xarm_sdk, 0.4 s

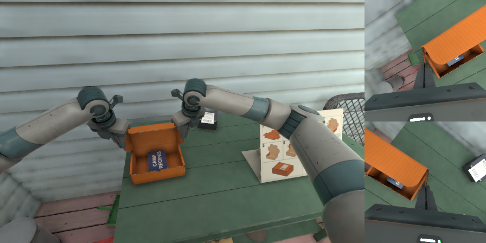R 649 -143 177, 29 7 -95, 40 -92 5, 2. L 649 122 175, 27 -7 -96, -42 -91 -5, 2. Base. Camera 137 -19 652, 78 -18 -60, -22 -97 0
right.set_servo_cartesian([648.6, -143.5, 176.7, 176.7, -17.2, 24.3])
right.set_gripper_position(13)
left.set_servo_cartesian([649.2, 121.8, 175.4, -176.9, -16.2, -25.6])
left.set_gripper_position(14)
base.move(0.0, 0.0, 0.0)

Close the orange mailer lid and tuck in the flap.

right.set_servo_cartesian([622.7, -113.6, 150.0, 181.6, -29.4, -5.5])
right.set_gripper_position(1)
left.set_servo_cartesian([624.6, 92.5, 150.0, -181.8, -28.9, 4.7])
left.set_gripper_position(0)
